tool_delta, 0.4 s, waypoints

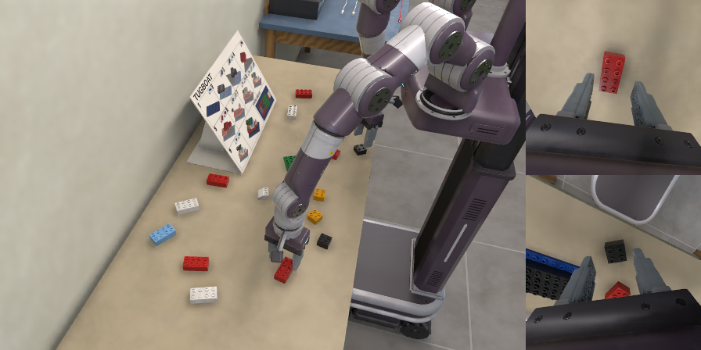R 346 896 1071, 1 100 0, 33 0 -94, 54. L 71 897 600, 0 100 1, -88 0 48, 53. Base. Camera 954, 1 71 71, 100 -2 0

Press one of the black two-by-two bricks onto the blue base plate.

R498503537500499500500 B500500500
